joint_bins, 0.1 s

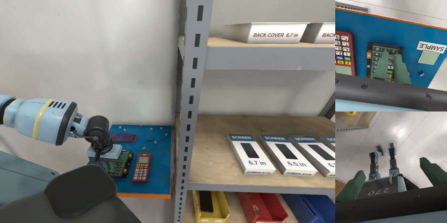R joints 121 31 -52 129 -52 115 -70, 263 -141 357, -1 0 -100, 0 -100 0, 110. L joints 42 106 -49 132 -97 62 68, 276 457 57, 0 2 -100, -56 83 1, 13. Torso joints 458. Base. Head 39 32. Camera 151 56 547, 66 54 -52, 63 -78 0

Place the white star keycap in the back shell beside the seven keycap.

128 128 128 128 128 128 128 255 128 129 128 128 128 127 129 24 128 128 128 128 128 128
